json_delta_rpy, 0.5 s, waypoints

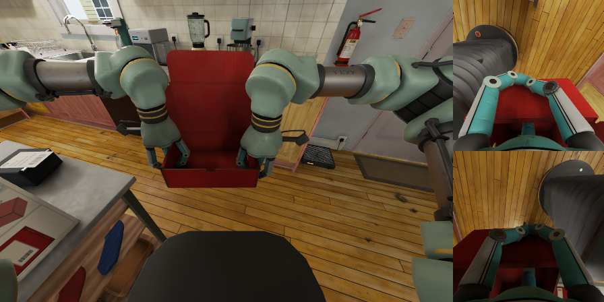R 381 -81 961, 0 0 -100, -84 54 0, 2, tips 0 -5 144, 5 3 145, -13 9 146. L 412 163 960, -2 1 -100, 87 49 -1, 8, tips 0 -4 144, 9 -6 141, -18 -11 143. Base. Head 0 42. Camera 109 0 1284, 74 0 -67, 0 -100 0

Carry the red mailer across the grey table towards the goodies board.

{"right": {"position": {"x": 0.3, "y": 1.1, "z": 0.1}, "rotation": {"roll": 0.1, "pitch": -0.1, "yaw": 0.1}, "grip": 0.20, "thumb": {"thumb_x": 0.0, "thumb_y": 22.5, "thumb_z": -16.6}, "index": {"index_x": -30.3, "index_y": -17.2, "index_z": -28.1}, "middle": {"middle_x": 30.7, "middle_y": -20.0, "middle_z": -25.7}}, "left": {"position": {"x": 0.0, "y": -1.2, "z": 1.0}, "rotation": {"roll": -0.3, "pitch": -0.2, "yaw": 0.1}, "grip": 0.10, "thumb": {"thumb_x": 0.0, "thumb_y": -22.5, "thumb_z": -17.6}, "index": {"index_x": -20.9, "index_y": 12.7, "index_z": -16.0}, "middle": {"middle_x": 21.7, "middle_y": 14.3, "middle_z": -14.2}}, "base": {"forward": 110.7, "left": -21.5, "turn_left": 2.4}}
